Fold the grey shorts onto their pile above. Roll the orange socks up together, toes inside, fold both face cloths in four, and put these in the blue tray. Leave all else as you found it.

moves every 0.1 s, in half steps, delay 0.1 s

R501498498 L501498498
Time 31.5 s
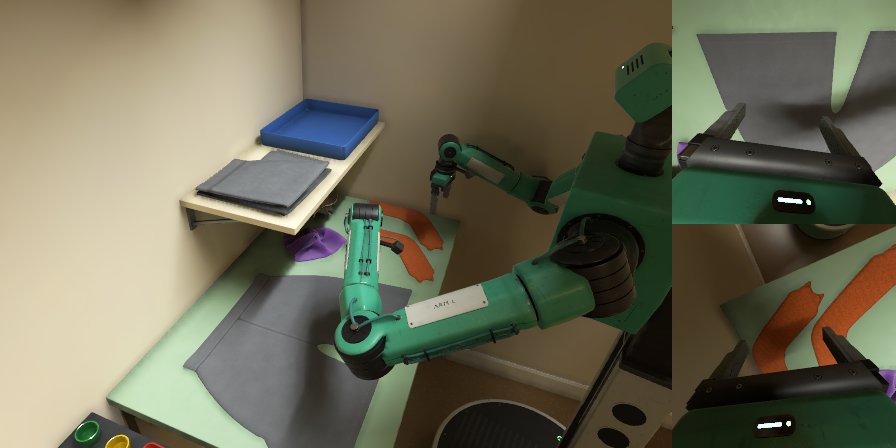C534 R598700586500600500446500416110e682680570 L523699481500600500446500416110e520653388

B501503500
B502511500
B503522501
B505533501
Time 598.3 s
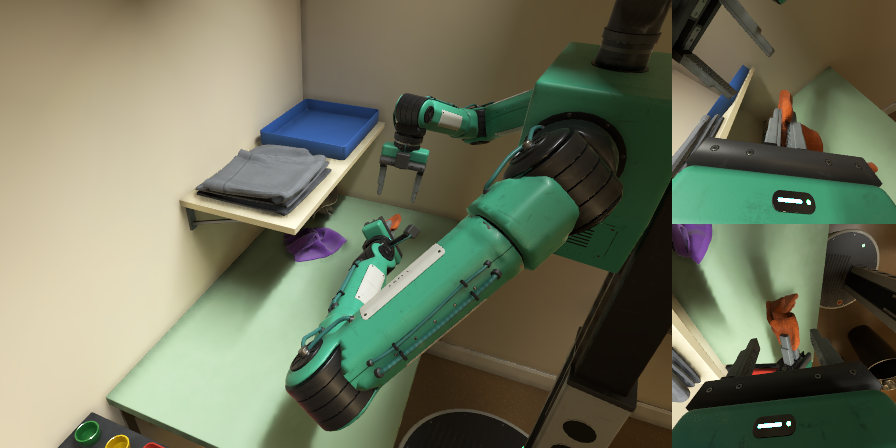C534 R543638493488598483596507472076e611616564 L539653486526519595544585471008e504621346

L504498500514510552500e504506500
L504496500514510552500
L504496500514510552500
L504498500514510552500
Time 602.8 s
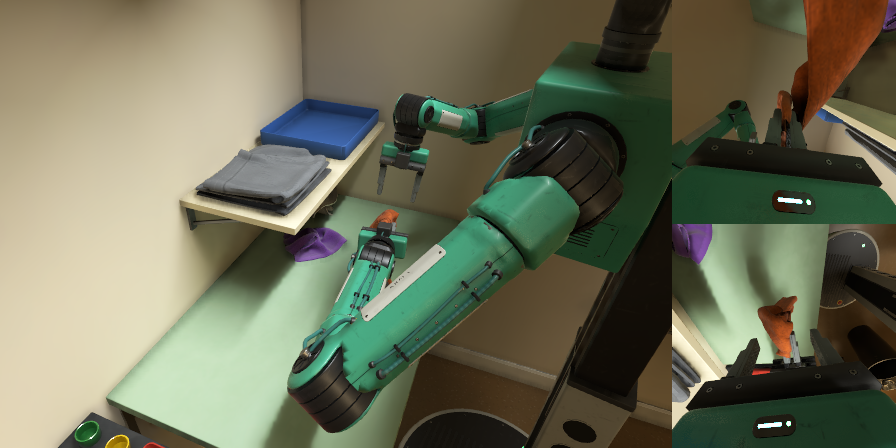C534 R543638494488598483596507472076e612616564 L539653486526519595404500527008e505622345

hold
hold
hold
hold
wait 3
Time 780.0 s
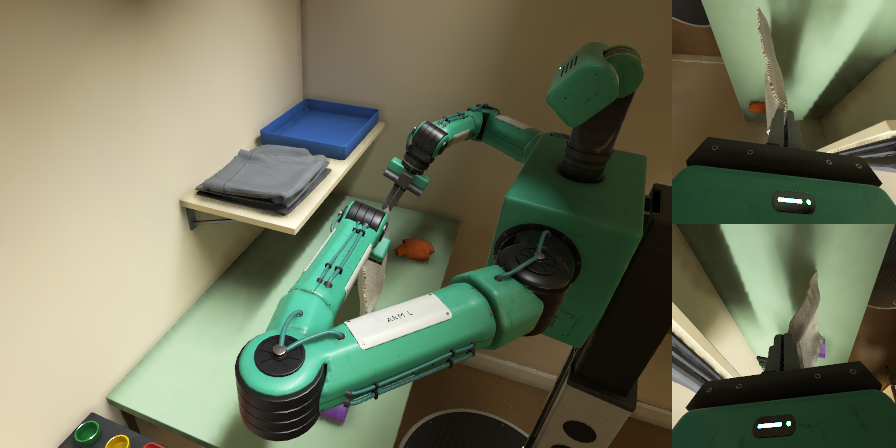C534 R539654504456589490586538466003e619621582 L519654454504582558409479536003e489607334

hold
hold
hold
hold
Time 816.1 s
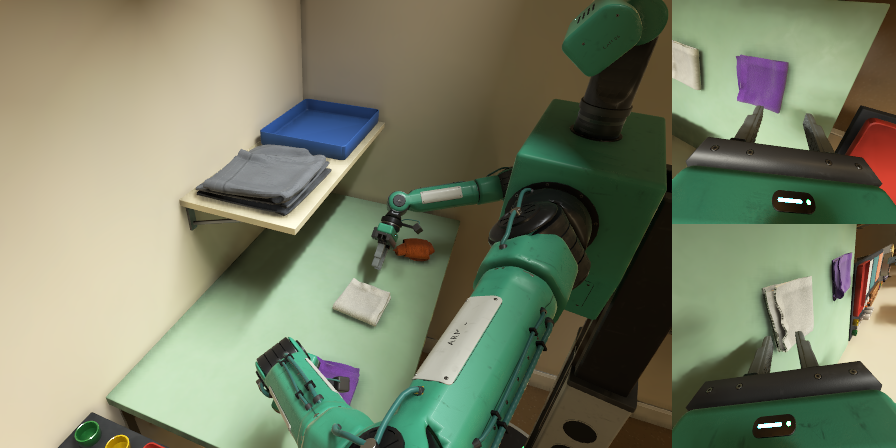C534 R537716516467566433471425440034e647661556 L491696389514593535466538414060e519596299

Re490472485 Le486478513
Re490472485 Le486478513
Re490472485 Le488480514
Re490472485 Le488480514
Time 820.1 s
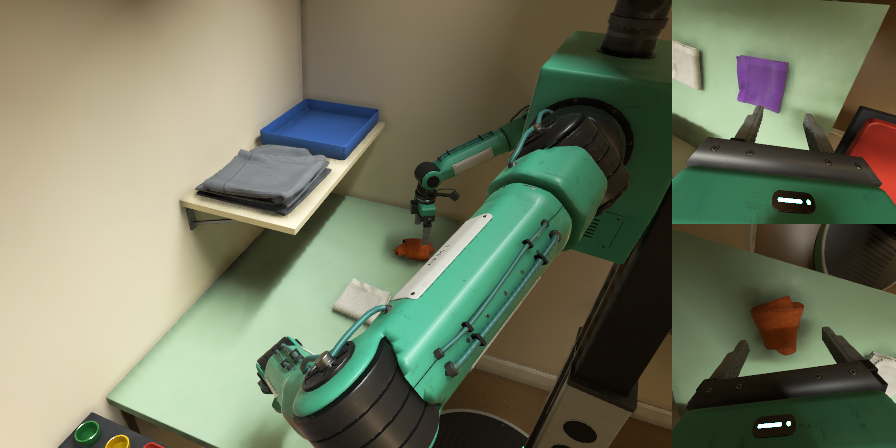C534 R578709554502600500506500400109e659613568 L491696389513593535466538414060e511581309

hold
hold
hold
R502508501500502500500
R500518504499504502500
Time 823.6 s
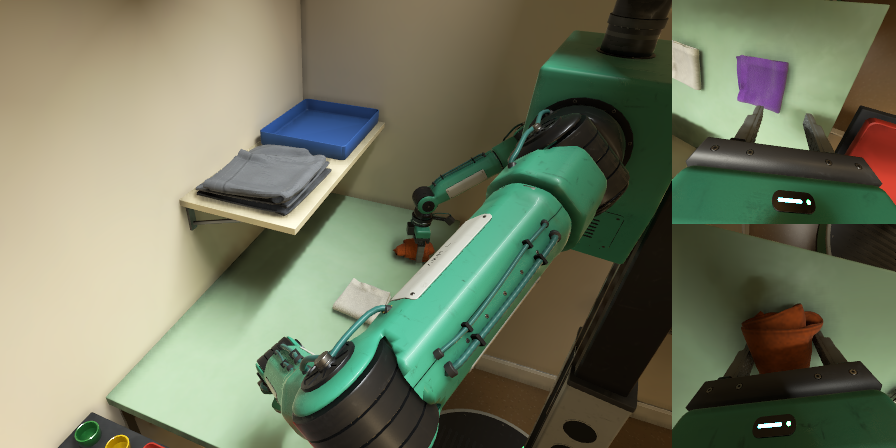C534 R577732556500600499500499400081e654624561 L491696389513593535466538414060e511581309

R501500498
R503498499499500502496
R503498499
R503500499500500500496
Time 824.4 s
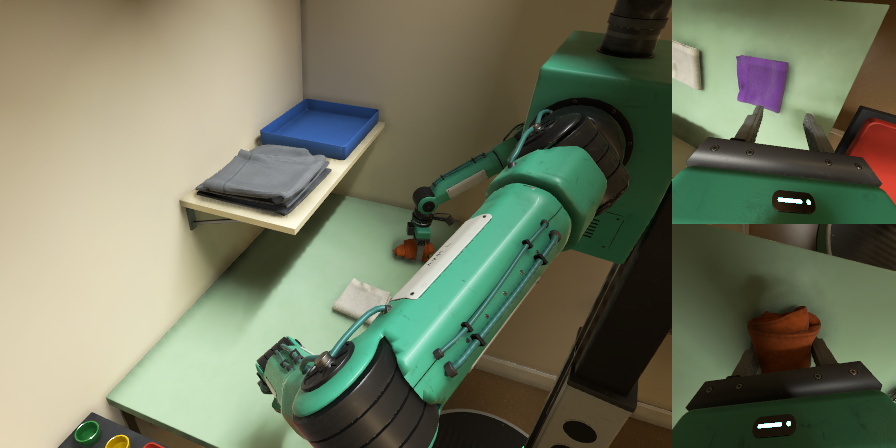C534 R577732555499600500500500400065e654624561 L491696389513593535466538414060e511581309

hold
R501500498500500500496
hold
R502498501500500500496
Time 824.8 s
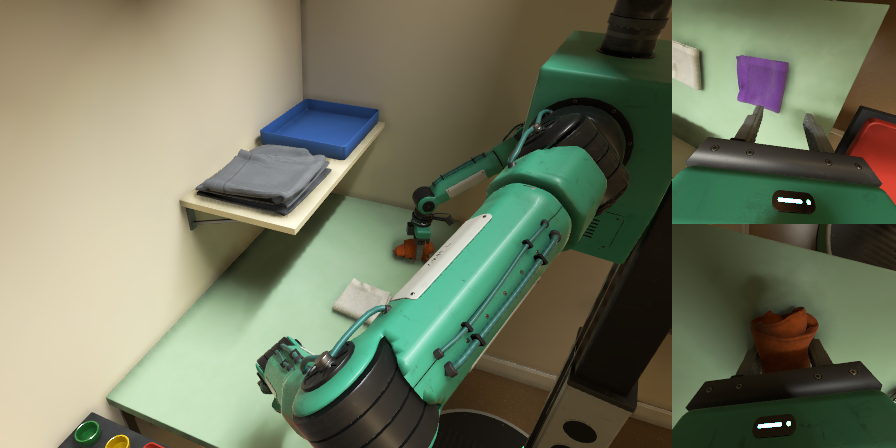C534 R577732555499600500500500400057e654624561 L491696389513593535466538414060e511581309

R502498501
R502498501500500500496
hold
R503500499500500500496
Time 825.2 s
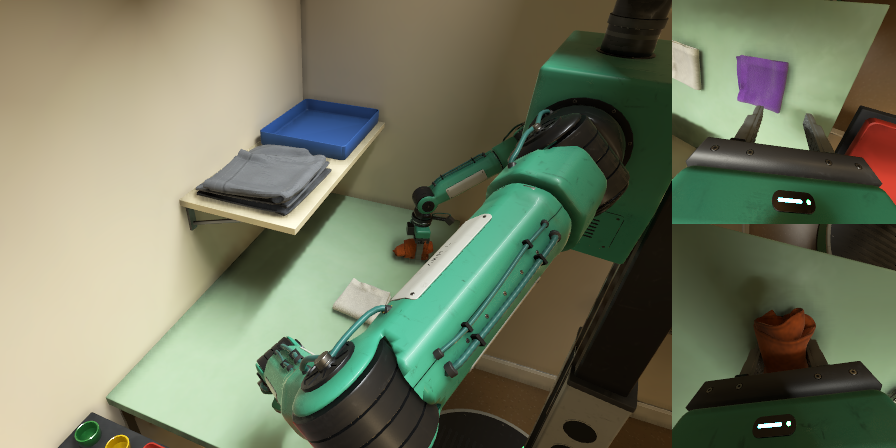C534 R577732556500600500500500400050e654624561 L491696389513593535466538414060e511581309

hold
R503500499500500500496
hold
R503498499500500500496
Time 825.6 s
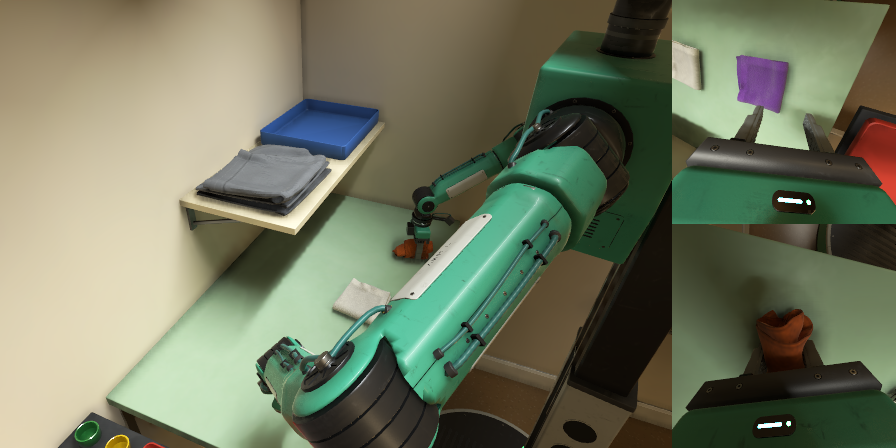C534 R577732555500600500500500400042e654624561 L491696389513593535466538414060e511581309

hold
R500500500499500502496
R500500500
R503500499500500500496
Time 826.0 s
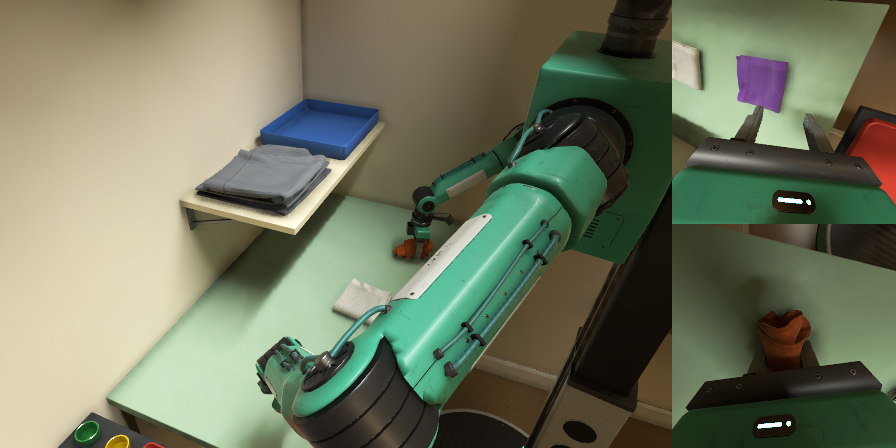C534 R577732555499600499500499400035e654624561 L491696389513593535466538414060e511581309

hold
R503500499500500500496
hold
R502498501502500501496
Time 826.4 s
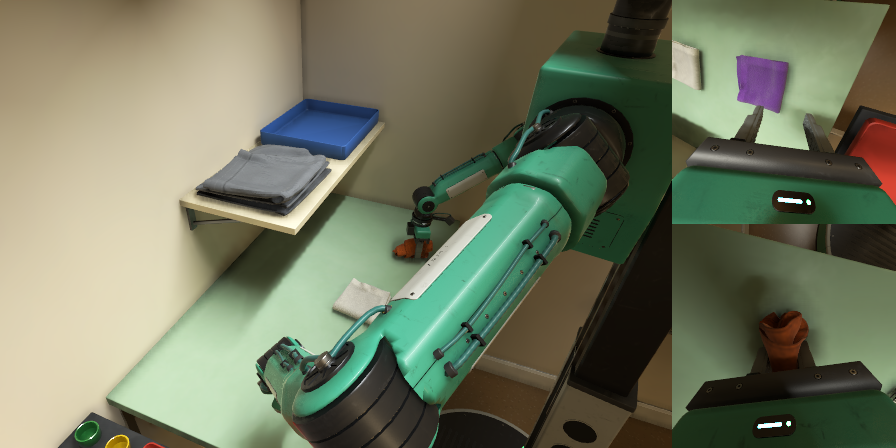C534 R577732555500600499500499400029e654624561 L491696389513593535466538414060e511581309

hold
R503500499500500500496
hold
R500500500500500500496
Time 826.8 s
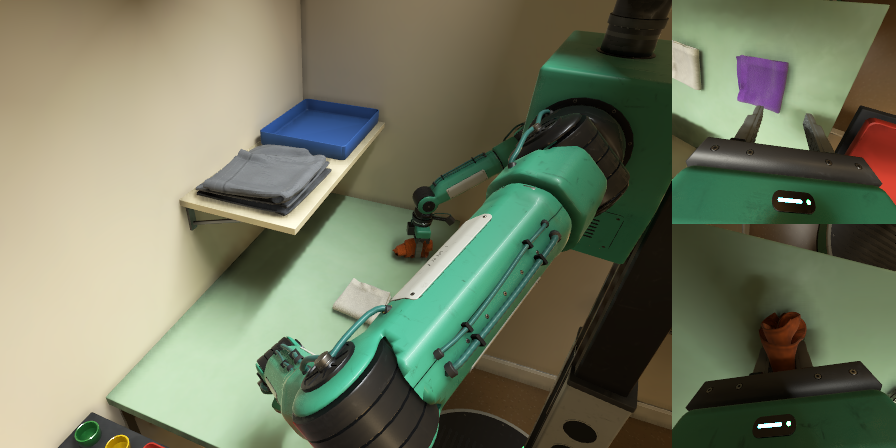C534 R577732555499600500500500400024e654624561 L491696389513593535466538414060e511581309

hold
R503500499500500500496
R503500499
R503500499500500500496
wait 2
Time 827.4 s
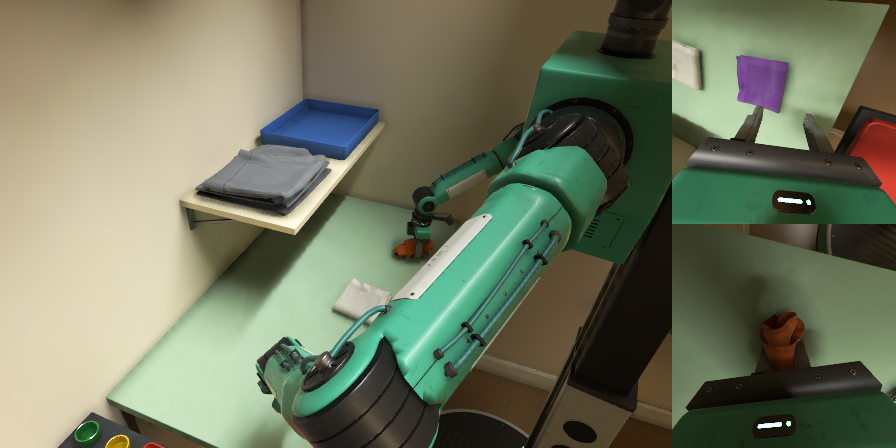C534 R577732555500600500500500400021e654624561 L491696389513593535466538414060e511581309

R502500501
hold
hold
hold
hold
hold
hold
hold
hold
hold
hold
hold
hold
R503498499
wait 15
R500498500
hold
R502498501499500502506
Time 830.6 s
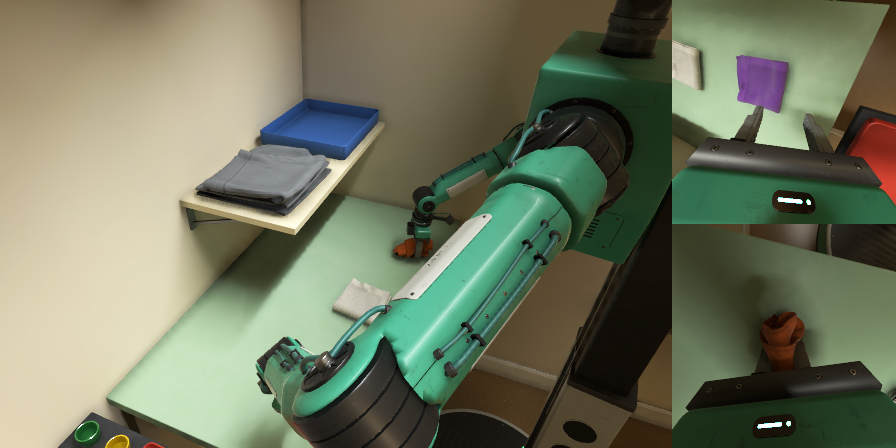C534 R577732555500600500500500400021e654624561 L491696389513593535466538414060e511581309

hold
R503500499500500500500
hold
hold
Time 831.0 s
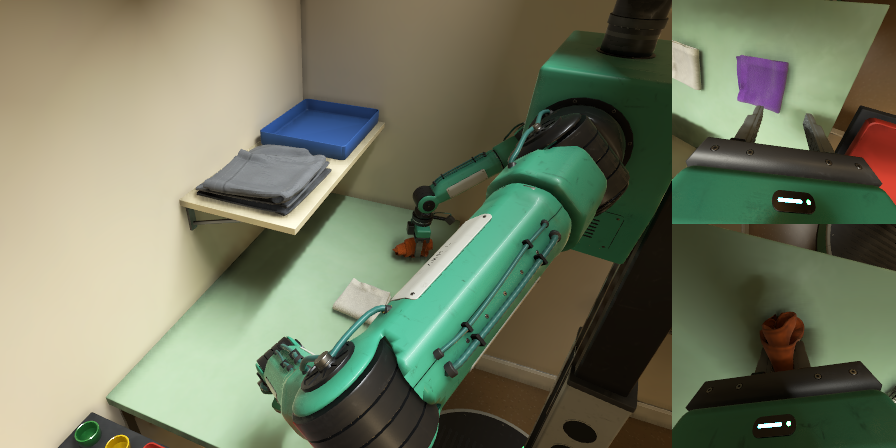C534 R577732556499600500500500400020e654624561 L491696389513593535466538414060e511581309

hold
R501488498
R500476496
R495462493500498500500
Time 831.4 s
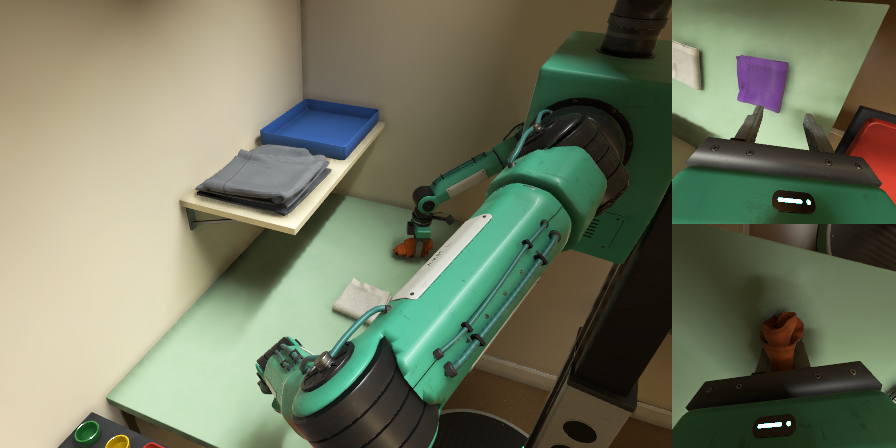C534 R577731555500600500500500400020e655624561 L491696389513593535466538414060e511581309

R493454489e502480517
R491448488500496500500
R492448486501496503500
R488450484501496503500
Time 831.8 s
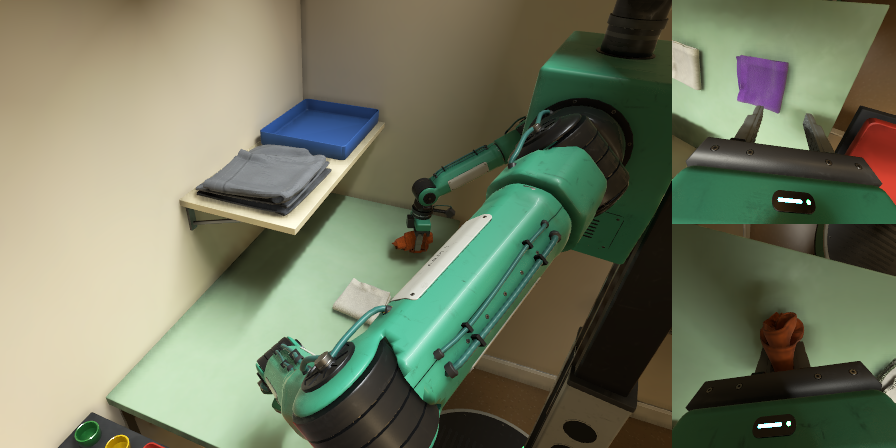C534 R575722553499600500502500400020e656620564 L491696389513593535466538414060e511581308

R489452482502496504500
R484452479502494504500
R483454481503494502500
R481456480503496502500
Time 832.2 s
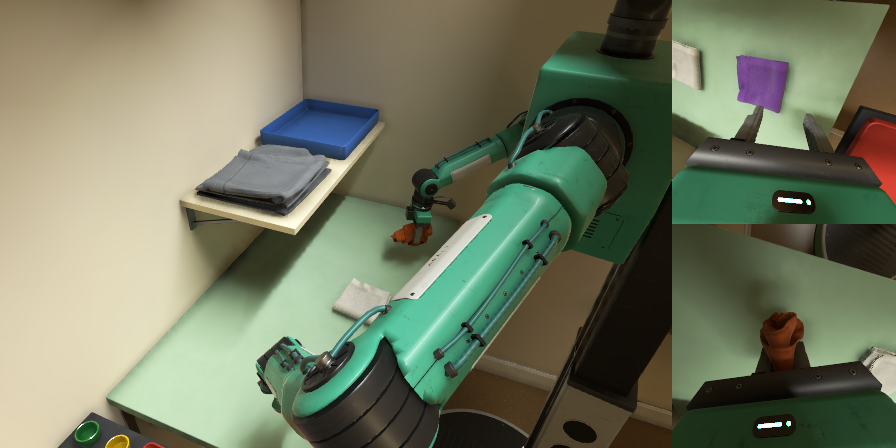C534 R572712550497600501505502400020e657617566 L491696389513593535466538414060e511581308

R481456477502496504500
R481456477502494504500
R481460477502494504500
R483470481
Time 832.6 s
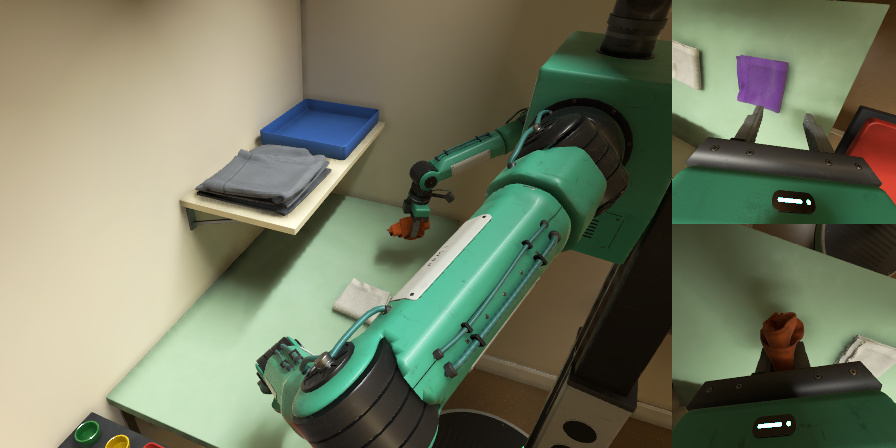C534 R568702545495600504509504400020e655616567 L491696389513593535466538414060e511581308

R489480487502498501500
R495490493
hold
hold
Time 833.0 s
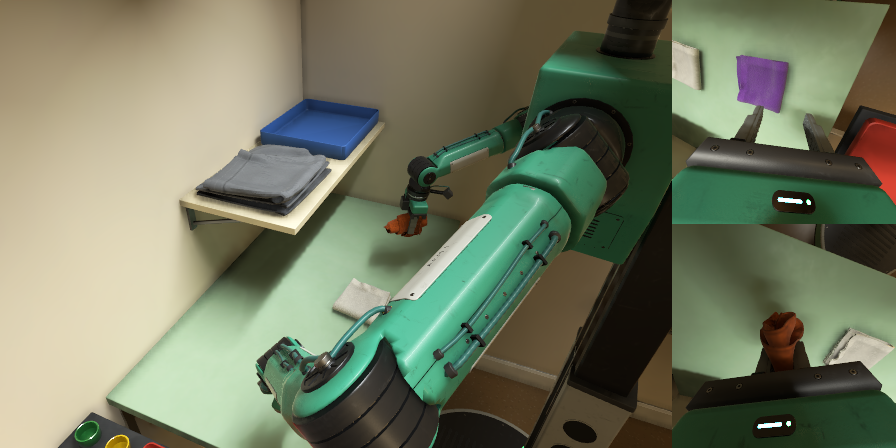C534 R565698542494600505510505401020e654616567 L491696389513593535466538414060e511581308

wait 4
R503498499
hold
hold
R503496499500498500500
R499484495502496501500
R491470488503494502500
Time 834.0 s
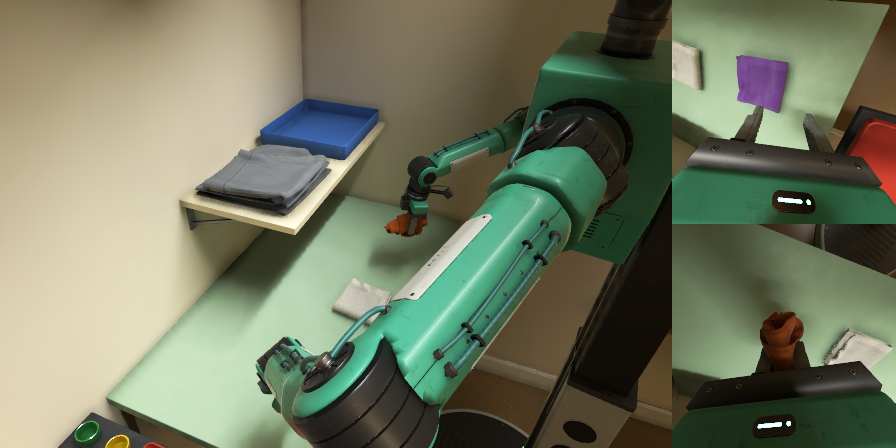C534 R565697542494600505511505401020e654616567 L491696389513593535466538414060e511581308

R483450481506492501500
R477436475506488501506
R476430474508486502500
R476428477508486502500
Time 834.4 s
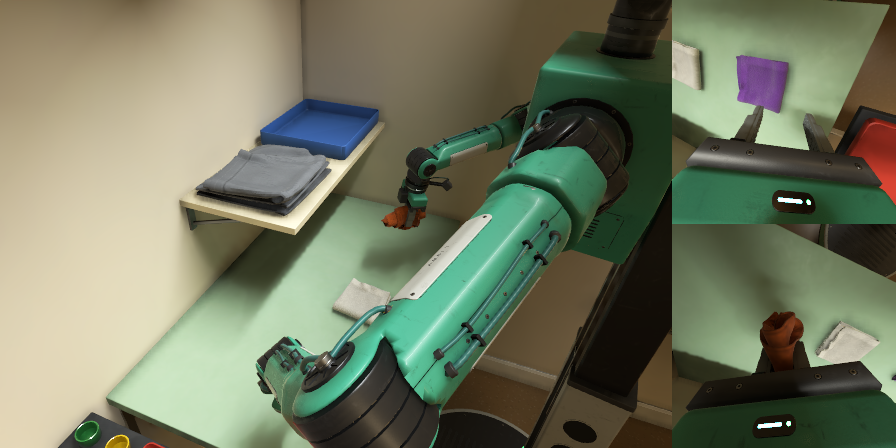C534 R561686538492599508518510402020e651615568 L491696389513593535466538414060e511581308

R476428482508486502500e466484511
R476426486508486502500
R477426491508486502500
R477426496509486501500
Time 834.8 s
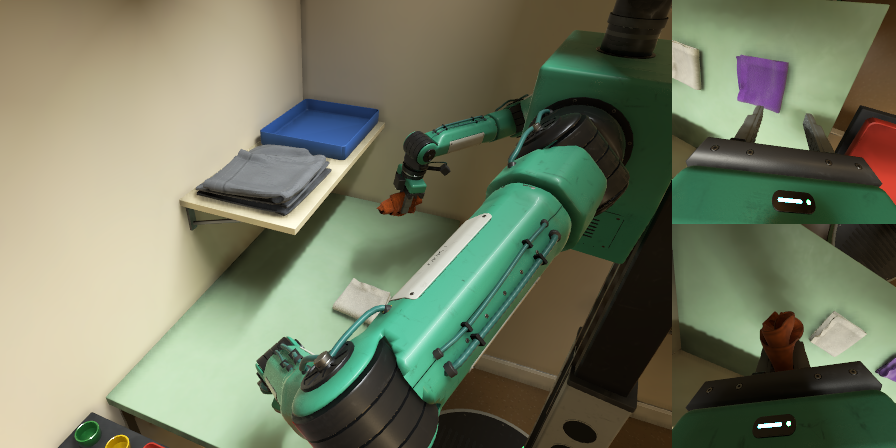C534 R555671534489598514527516405020e644612570 L491696389513593535466538414060e511580309

R476426502509484501500
R477424508508484502500
R480424511508484502500
R481426512508482502500
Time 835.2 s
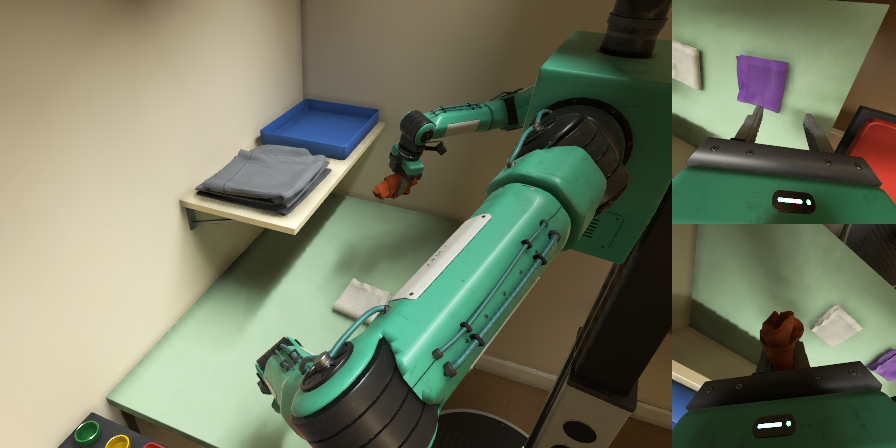C534 R549655535486597518538522410020e638608573 L491696389513593535466538414060e511580309

R480426514506482501500
R478426518506482501506
R478426518506482501500
R477428519508482502500
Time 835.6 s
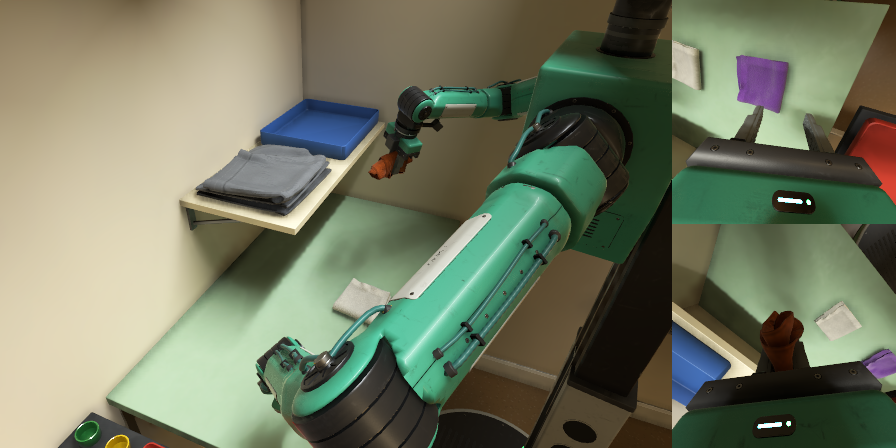C534 R544640538483596521549527417019e633602575 L491696389513593535466538414060e511580309

R474430522508482502500
R472432525506482501500
R468438532506478501500
R465444537506476501500
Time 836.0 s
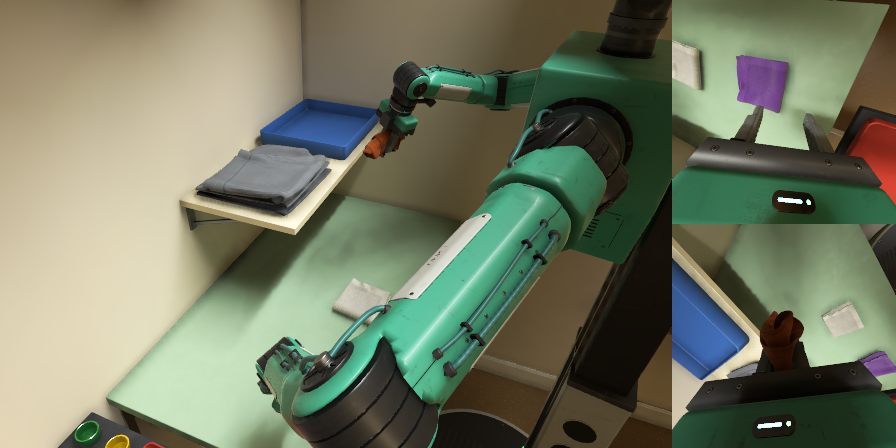C534 R538625543479595523559531426019e628595578 L491696389513593535466538414060e511580309

R466456547504476498500
R467466557501476494500
R472474565498478492500
R476478569498480492500
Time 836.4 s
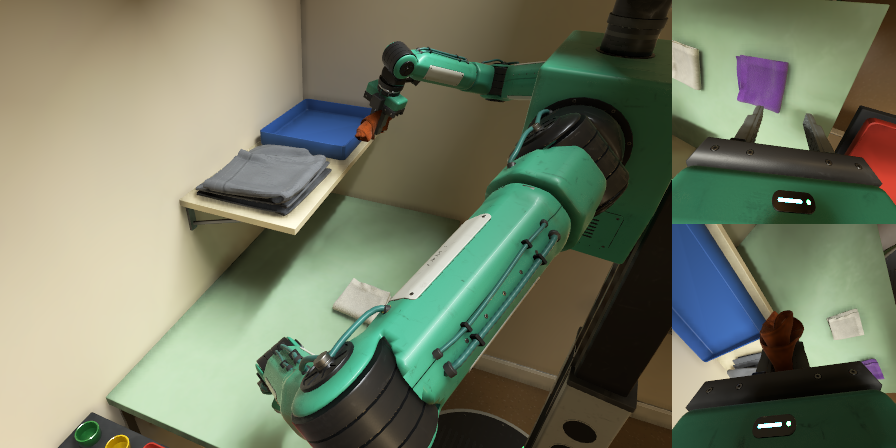C534 R530617554478595521572530438019e625589579 L491696389513593535466538414060e511580308

R481482572498482492500e496474507
R484484572499482495500e494474506
R484488572499482495500
R483492573498482492500
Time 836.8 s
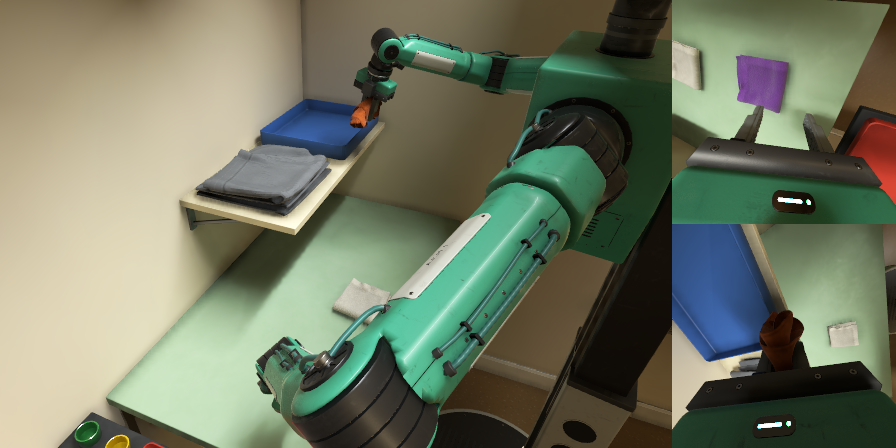C534 R525613569481597516582525448019e624583581 L491696389513593535466538414060e511580308

R483498573496484491500
R482504571493486492500
R485512570492488493500
R488518569492490493506
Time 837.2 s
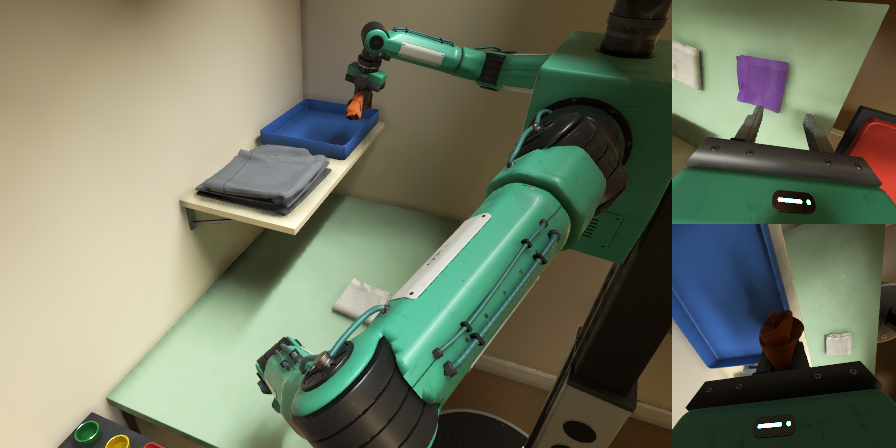C534 R521614585486599510588517456019e621581581 L491696389513593535466538414060e511580308

R489528567493490492500
R489530563493490492500
R493524549494492494500
R496516530
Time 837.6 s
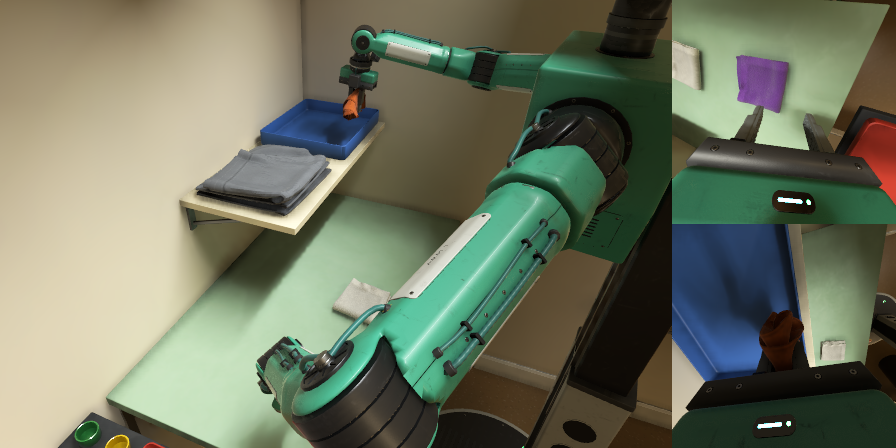C534 R518620599492600503592509462018e614580579 L491696389513593535466538414060e511580308

R501506514500498500500
hold
hold
hold
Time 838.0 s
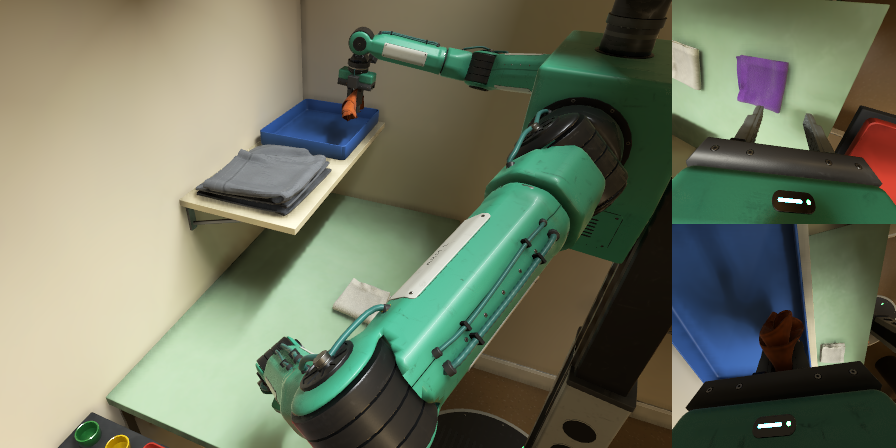C534 R518621602492600502593508463018e612580578 L491696389513593535466538414060e511580308

R501500498
hold
R501500498
hold
